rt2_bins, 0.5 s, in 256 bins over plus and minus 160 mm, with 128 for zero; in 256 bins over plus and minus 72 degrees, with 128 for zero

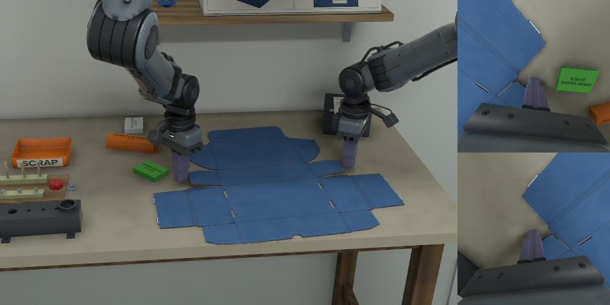R 281 -197 22, 0 0 -100, -82 57 0, 0. L 280 204 22, 0 0 -100, 81 58 0, 0. Base. Camera -969 351 746, 87 -18 -47, -19 -98 2

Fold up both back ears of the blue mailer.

0 128 136 135 128 128 128 252 127 121 134 128 128 128 254 128 128 128
